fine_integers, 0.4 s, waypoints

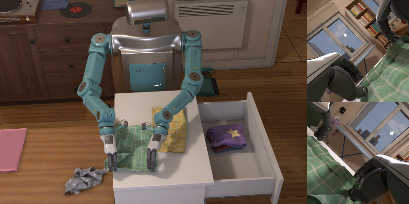R 792 -169 237, 34 2 -94, 94 7 34, 22, tips 15 28 124, 21 65 125, 4 65 125. L 800 -8 238, 53 -13 -84, -81 21 -55, 23, tips 15 -28 124, 21 -66 125, 4 -66 125. Base. Camera 1986 -29 1600, -76 2 -65, 5 100 -2
79228,-16873,23658,19593,21083,3670,2199,1507,2829,12415,2135,6546,12535,368,6510,12496,80026,-755,23831,-16661,21398,-6339,2266,1542,-2801,12445,2075,-6570,12493,380,-6564,12524,0,0,0

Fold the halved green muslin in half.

83069,-16209,23874,18426,19824,5589,2243,1542,2749,12364,2138,6618,12581,371,6519,12493,82954,-768,23828,-14781,21318,-8275,2285,1550,-2759,12434,2072,-6578,12492,383,-6589,12523,-2,1,0
